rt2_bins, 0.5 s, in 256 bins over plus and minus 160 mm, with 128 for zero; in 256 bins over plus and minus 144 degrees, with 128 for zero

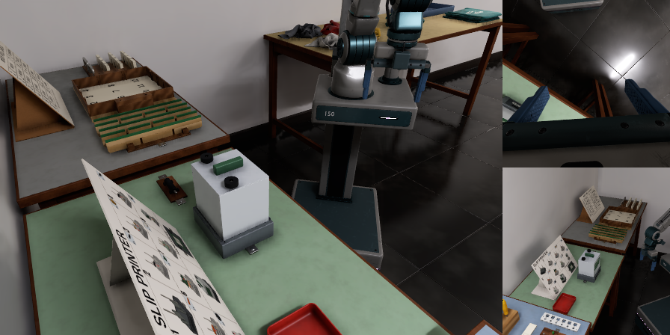R 474 76 279, 0 0 -100, 0 100 0, 110. Base. Camera 1343 -65 610, -81 -20 -55, -23 97 -2

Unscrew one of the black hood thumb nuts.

0 128 128 128 128 128 128 0 225 136 136
